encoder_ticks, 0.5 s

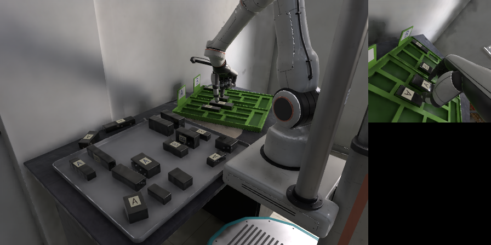R joints 19 15 118 -66 43 85, 546 -268 81, -3 -1 -100, 30 -95 0, 30, tips 21 31 177, 21 102 178, 9 63 94, -15 60 83, -31 57 75. Torso joints 427. Camera -192 732 573, 62 -63 -46, -71 -70 0
2259,2222,3394,1293,2542,3010,30,21,31,177,21,102,178,9,63,94,-15,60,83,-31,57,75,427

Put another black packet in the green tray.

2080,2112,3494,1307,2725,3114,31,21,31,177,21,101,178,9,63,103,-14,56,92,-30,55,84,427
